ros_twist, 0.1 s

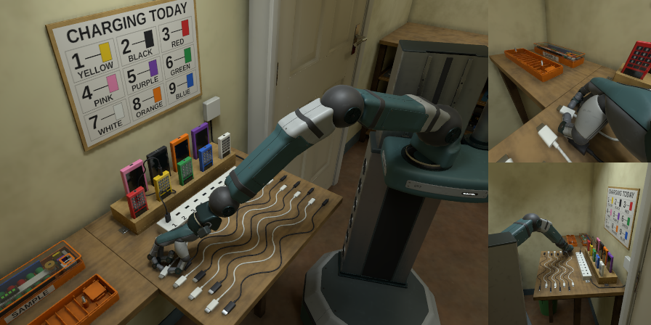R 504 -643 -3, 57 -5 -82, -9 -100 0, 3, tips 18 33 106, 18 59 108, 7 43 67. Base. Camera 1011 -327 749, -79 -18 -59, -22 98 0

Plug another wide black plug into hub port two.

twist: {linear: {x: -0.001, y: -0.001, z: 0.045}, angular: {x: 0.00, y: 0.00, z: 0.00}}
gripper: {position: 0.000}
thumb: {thumb_x: 0.000, thumb_y: 0.000, thumb_z: 0.000}
index: {index_x: 0.000, index_y: 0.000, index_z: 0.000}
middle: {middle_x: 0.000, middle_y: 0.000, middle_z: 0.000}
cmd_vel: {linear: {x: 0.000, y: 0.000}, angular: {z: 0.00}}
